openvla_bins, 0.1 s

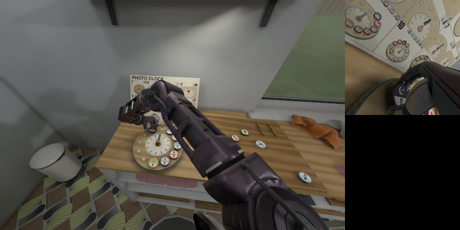R -117 82 675, 24 81 54, 59 -56 58, 38, tips 13 12 104, 20 62 105, 5 64 104, -9 36 47, -18 35 43. Base. Camera 555, 0 -74 -67

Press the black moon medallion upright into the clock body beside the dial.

128 128 128 128 128 128 73 128 124 129 128 130 129 128 130 129 128 128 128 128 128 128 128 128 128
